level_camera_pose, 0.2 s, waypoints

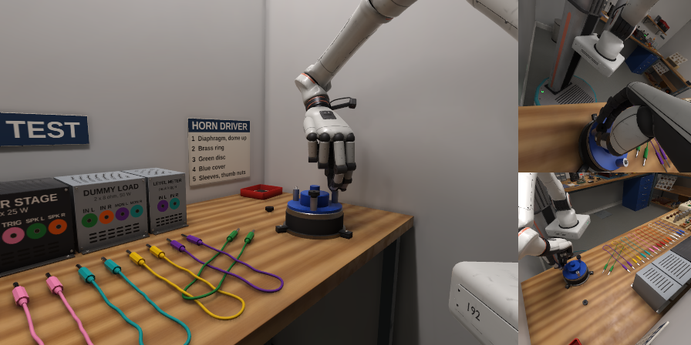R 191 123 704, 2 100 0, 11 0 -99, 16, tips 20 46 176, 33 84 177, 9 84 177, -14 61 80, -31 59 73. Base. Camera 1038, 0 14 99, 100 0 0
R548531426502600500511500401016t500500500i500500500m500500500r500500500l500500500 B500500500

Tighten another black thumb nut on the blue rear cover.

R548531426500600499477499403002t502513496i499495498m499495498l501499501
